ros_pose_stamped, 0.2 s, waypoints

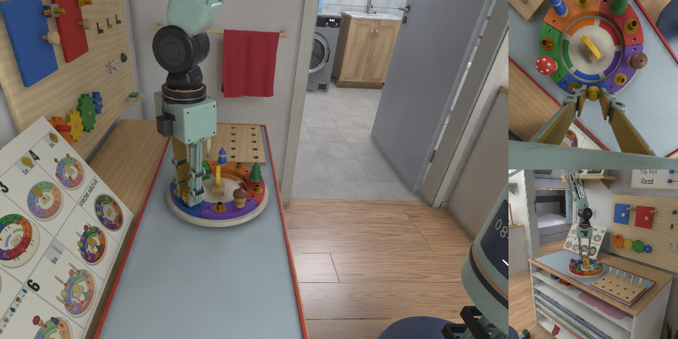R 766 -232 78, 0 0 -100, -64 77 0, 34. Base. Camera 669 435 557, -7 -85 -52, -100 5 6
pose: {position: {x: 0.7659, y: -0.2318, z: 0.0775}, orientation: {x: -0.340, y: 0.940, z: -0.001, w: 0.001}}
gripper: {position: 0.0339}
base: {forward: 0.0000, left: 0.0000, turn_left: 0.000}

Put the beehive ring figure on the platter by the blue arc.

pose: {position: {x: 0.7659, y: -0.2318, z: 0.0747}, orientation: {x: -0.340, y: 0.940, z: -0.002, w: 0.001}}
gripper: {position: 0.0246}
base: {forward: 0.0001, left: 0.0001, turn_left: 0.000}
